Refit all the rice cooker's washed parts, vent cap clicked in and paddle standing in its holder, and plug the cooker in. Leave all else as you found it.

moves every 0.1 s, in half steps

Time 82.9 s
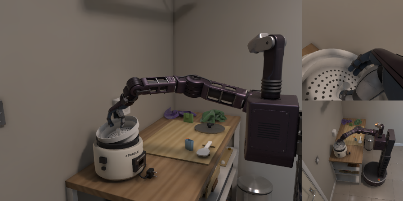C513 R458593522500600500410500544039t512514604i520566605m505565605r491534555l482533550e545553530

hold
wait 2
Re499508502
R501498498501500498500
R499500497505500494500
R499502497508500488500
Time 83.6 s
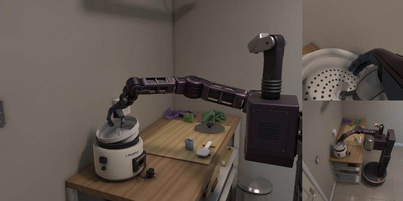C513 R458593522501600501410501544039t512513604i520566605m505565605r491534555l482533550e544554529

R499502497509498485500
R497500496509498485500
R497500496510500489500
R502500496506500492500
R505502498504500495500
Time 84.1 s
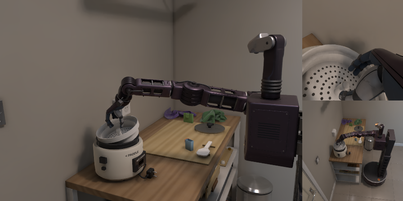C513 R458593522513599508410508544039t512513604i520566605m505565605r491534555l482533550e540558511

R505500498504500497500
R504498502
R502498501500500500500
hold
hold
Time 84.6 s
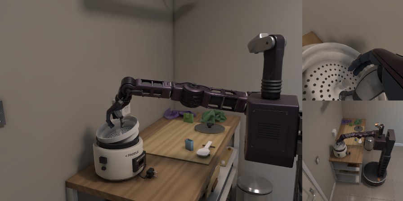C513 R459594522515598510410510544039t512513604i520566605m505565605r491534555l482533550e540559509

R503506499501496498500e502502519
R504514502500490496500e506500534
R505518503500490496500e504500533
R505518503500490496500e505504527
R506516501500490496500e502506519
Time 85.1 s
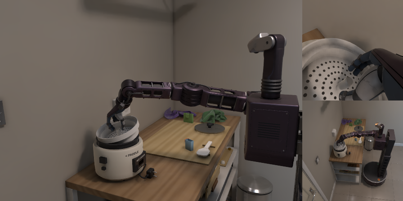C513 R459597523518598511408512537039t512513604i520566605m505565605r491534555l482533550e540559515

R506518501500490496500
R505518503502490496500
R504516502502490496500
hold
R503502499498498499500
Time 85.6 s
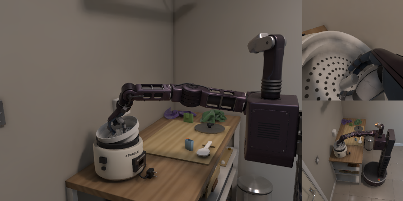C513 R460602524520597513406515529039t512513604i520566605m505565605r491534555l482533550e540561518

hold
hold
hold
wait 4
Rt500506500i500495500m500495500
hold
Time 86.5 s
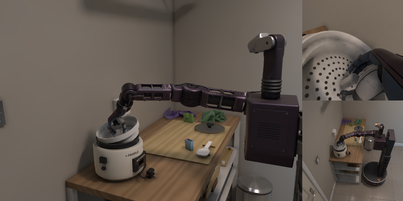C513 R460602524520597513406516529034t512516604i520563605m505563605r491534555l482533550e540561519

Ri500495500m500496500
Rt500504500i500495500m500496500
Rt500504500i500495500m500496500
Rt500504500i500495500m500496500
Rt500504500i500495500m500496500
